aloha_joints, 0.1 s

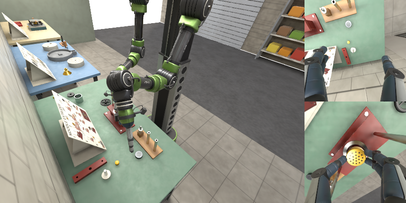R joints -30 -5 94 15 -51 156, 430 3 132, 0 0 -100, -67 -75 0, 41, tips 0 -28 145, 12 29 147, -12 29 147. L joints 9 20 98 -34 -95 -128, 589 360 341, 1 0 -100, 34 94 0, 126, tips 0 75 145, 12 -74 147, -12 -74 147. Torso joints 797. Base. Camera 787 679 856, -55 -52 -65, -74 67 9
[0.149, 0.353, 1.703, -0.601, -1.651, -2.239, 1.00, 0.000, 0.075, 0.145, 0.012, -0.074, 0.147, -0.012, -0.074, 0.147, -0.517, -0.087, 1.636, 0.265, -0.896, 2.720, 0.32, 0.000, -0.028, 0.145, 0.012, 0.029, 0.147, -0.012, 0.029, 0.147, 0.797, 0.000, 0.000, 0.000]

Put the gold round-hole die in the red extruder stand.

[0.150, 0.353, 1.703, -0.601, -1.651, -2.239, 1.00, 0.000, 0.075, 0.145, 0.012, -0.074, 0.147, -0.012, -0.074, 0.147, -0.516, -0.087, 1.627, 0.267, -0.884, 2.716, 0.20, 0.000, -0.014, 0.141, 0.012, 0.016, 0.144, -0.012, 0.017, 0.144, 0.797, 0.000, 0.000, 0.000]
